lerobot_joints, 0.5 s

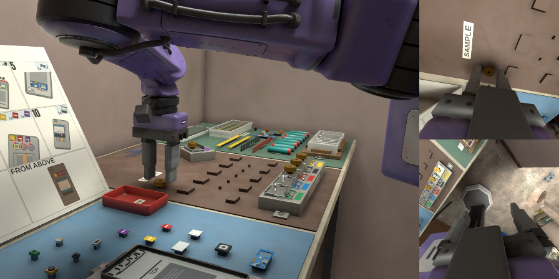R joints 151 68 69 122 2 -139 110, 338 -257 308, 0 0 -100, 0 -100 0, 94. L joints 105 64 66 105 -59 -92 14, 493 311 28, 1 -1 -100, -80 -60 0, 36. Torso joints 686. Base. Camera -158 587 252, 84 -50 -21, -50 -86 3
{"right_j1.pos": 150.7, "right_j2.pos": 67.6, "right_j3.pos": 69.2, "right_j4.pos": 121.7, "right_j5.pos": 1.6, "right_j6.pos": -139.2, "right_j7.pos": 109.6, "right_grip.pos": 100, "left_j1.pos": 104.8, "left_j2.pos": 64.3, "left_j3.pos": 65.7, "left_j4.pos": 105.0, "left_j5.pos": -58.9, "left_j6.pos": -92.4, "left_j7.pos": 13.5, "left_grip.pos": 39, "t1.pos": 686.2, "forward.pos": 0.0, "left.pos": 0.0, "turn_left.pos": 0.0}

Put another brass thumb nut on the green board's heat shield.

{"right_j1.pos": 150.7, "right_j2.pos": 67.6, "right_j3.pos": 69.2, "right_j4.pos": 121.7, "right_j5.pos": 1.6, "right_j6.pos": -139.2, "right_j7.pos": 109.6, "right_grip.pos": 100, "left_j1.pos": 103.9, "left_j2.pos": 64.0, "left_j3.pos": 65.3, "left_j4.pos": 104.7, "left_j5.pos": -59.9, "left_j6.pos": -91.1, "left_j7.pos": 12.6, "left_grip.pos": 13, "t1.pos": 686.2, "forward.pos": 0.2, "left.pos": 0.0, "turn_left.pos": 0.0}
